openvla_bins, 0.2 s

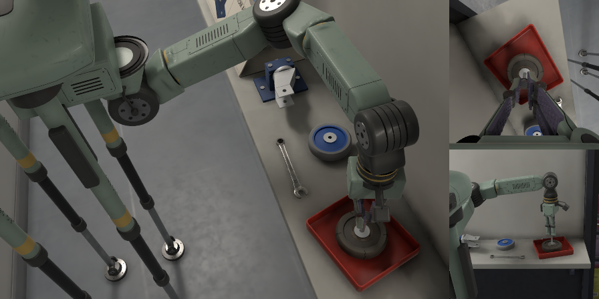R 263 119 832, 14 61 78, -99 2 16, 12. Camera 863, -13 -61 -78

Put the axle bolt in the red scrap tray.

128 130 131 128 128 128 13
